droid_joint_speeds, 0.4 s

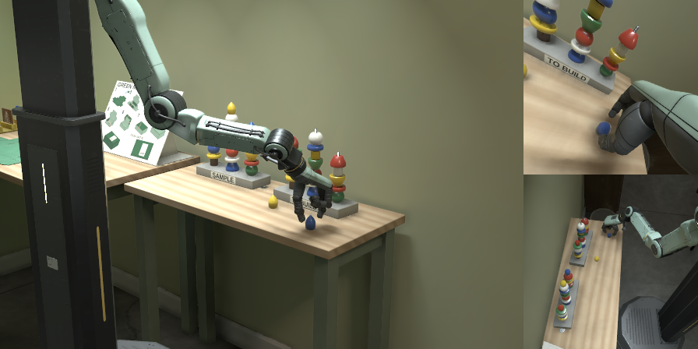R joints 69 17 67 30 -60 -56, 377 -482 45, -1 0 -100, 92 -38 -1, 26, tips 19 25 149, 20 87 150, 8 52 89, -13 48 80. Torso joints 777. Camera -1237 -1545 738, 76 59 -28, 61 -79 0

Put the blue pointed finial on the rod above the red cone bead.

[0.00, 0.05, -0.24, 0.08, 0.17, -0.13, 0.86, 0.001, 0.013, 0.000, 0.003, -0.019, 0.000, 0.000, 0.000, 0.000, 0.000, 0.000, 0.000, 0.000]
